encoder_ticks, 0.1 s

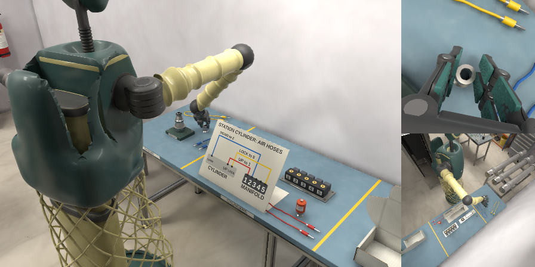R joints 96 21 40 99 28 40 111, 819 -53 54, 61 13 -78, 22 -97 1, 29. Torso joints 824. Base. Camera -861 -970 1099, 75 43 -50, 48 -88 -3
3139,2283,2500,3169,2363,2501,3310,29,824,0,0,2048

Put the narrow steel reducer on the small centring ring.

3150,2285,2500,3180,2371,2504,3307,18,824,0,0,2048
